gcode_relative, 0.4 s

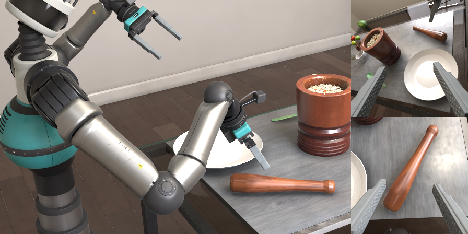R 479 -223 138, 50 9 -86, -14 -97 -18, 80. L 419 172 330, 47 -70 -54, -88 -29 -38, 80. Camera -196 -1341 878, 34 83 -43, 91 -41 -7

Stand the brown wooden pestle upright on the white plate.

T1 G91 G1 X27.4 Y8.2 Z-25.8 A0.3 B8.5 C-13.2 S80.0
